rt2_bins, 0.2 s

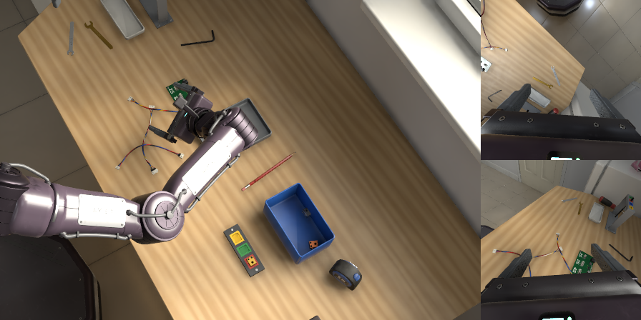R 531 -303 816, 27 78 -57, 95 -12 29, 110. L 611 63 970, 0 0 -100, 0 100 0, 110. Camera -141 -678 2323, 38 10 -92, 37 -93 5

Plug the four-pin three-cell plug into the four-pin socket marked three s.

0 141 166 129 142 137 132 0 128 128 128 128 128 128 0
